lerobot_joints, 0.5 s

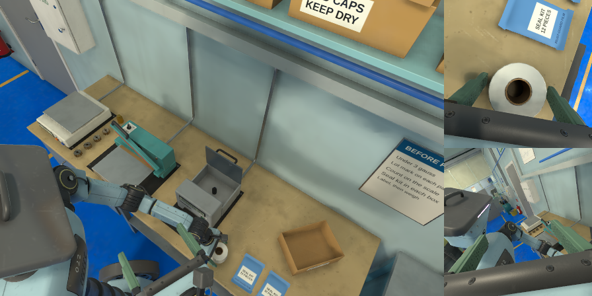R joints 84 23 -27 89 -41 83 -15, 343 -59 1520, -45 88 -13, 88 42 -21, 110. L joints 26 16 -42 71 -149 54 -3, 516 114 778, 39 -27 -88, -55 -83 1, 101. Torso joints 402. Camera 427 -250 2078, 12 58 -81, 99 -15 3
{"right_j1.pos": 83.6, "right_j2.pos": 23.3, "right_j3.pos": -27.1, "right_j4.pos": 89.1, "right_j5.pos": -40.9, "right_j6.pos": 82.9, "right_j7.pos": -14.8, "right_grip.pos": 100, "left_j1.pos": 26.0, "left_j2.pos": 16.1, "left_j3.pos": -41.9, "left_j4.pos": 70.8, "left_j5.pos": -149.2, "left_j6.pos": 54.1, "left_j7.pos": -2.7, "left_grip.pos": 92, "t1.pos": 401.5}

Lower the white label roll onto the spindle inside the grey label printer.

{"right_j1.pos": 83.6, "right_j2.pos": 23.3, "right_j3.pos": -27.1, "right_j4.pos": 89.1, "right_j5.pos": -40.9, "right_j6.pos": 82.9, "right_j7.pos": -14.8, "right_grip.pos": 100, "left_j1.pos": 26.2, "left_j2.pos": 16.0, "left_j3.pos": -42.0, "left_j4.pos": 70.8, "left_j5.pos": -149.4, "left_j6.pos": 54.4, "left_j7.pos": -2.5, "left_grip.pos": 61, "t1.pos": 401.5}
